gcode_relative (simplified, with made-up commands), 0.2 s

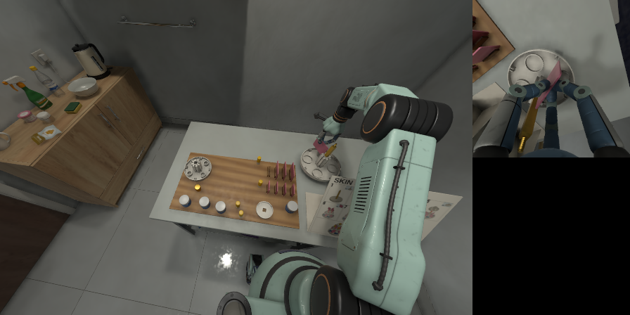R 622 -148 929, -3 4 -100, 45 -89 -5, 1, tips 0 -10 147, 6 5 146, -6 5 146. Base. Camera 39 220 1559, 55 8 -83, 14 -99 0

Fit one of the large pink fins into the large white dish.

G91 G1 X-0.4 Y-0.1 Z-23.1 A0.0 B0.0 C0.0 S0.0
